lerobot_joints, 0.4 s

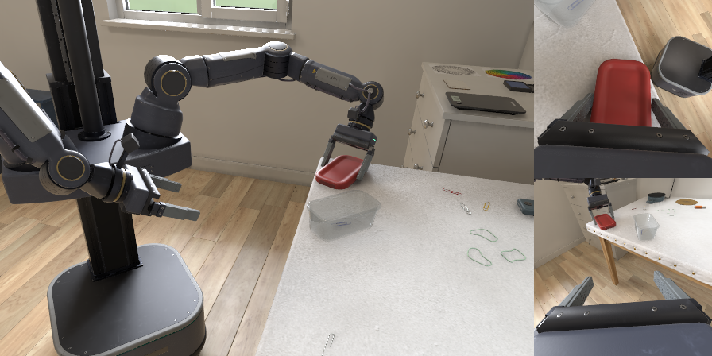R joints -8 51 4 104 73 40 38, 460 91 850, 4 88 -47, 100 -5 0, 110. L joints 87 66 73 58 135 -86 -105, 385 583 770, 19 -51 -84, -94 -35 0, 104. Torso joints 442. Camera 1131 -119 1273, -75 46 -47, 51 86 3
{"right_j1.pos": -8.0, "right_j2.pos": 50.9, "right_j3.pos": 4.0, "right_j4.pos": 103.6, "right_j5.pos": 73.0, "right_j6.pos": 39.5, "right_j7.pos": 37.8, "right_grip.pos": 100, "left_j1.pos": 86.6, "left_j2.pos": 65.6, "left_j3.pos": 72.7, "left_j4.pos": 57.9, "left_j5.pos": 134.9, "left_j6.pos": -86.0, "left_j7.pos": -104.7, "left_grip.pos": 94, "t1.pos": 442.3}

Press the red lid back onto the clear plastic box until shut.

{"right_j1.pos": -8.0, "right_j2.pos": 50.9, "right_j3.pos": 4.0, "right_j4.pos": 103.6, "right_j5.pos": 73.0, "right_j6.pos": 39.5, "right_j7.pos": 37.8, "right_grip.pos": 100, "left_j1.pos": 86.7, "left_j2.pos": 65.5, "left_j3.pos": 72.7, "left_j4.pos": 58.2, "left_j5.pos": 134.7, "left_j6.pos": -85.7, "left_j7.pos": -104.7, "left_grip.pos": 79, "t1.pos": 442.3}
